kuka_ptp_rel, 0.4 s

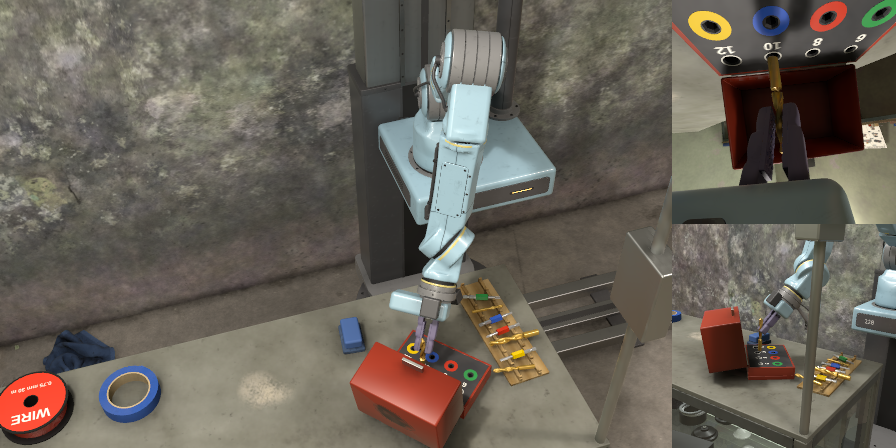R joints 14 44 -9 126 19 -33 15, 534 -213 100, 52 -37 -77, 58 81 0, 8. Torso joints 492. Camera 1367 -521 1250, -71 14 -69, 25 96 -7

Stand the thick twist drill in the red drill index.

PTP_REL {A1 0.75, A2 0.60, A3 0.31, A4 -1.18, A5 -1.04, A6 0.58, A7 -0.25}
GRIP(0.0)
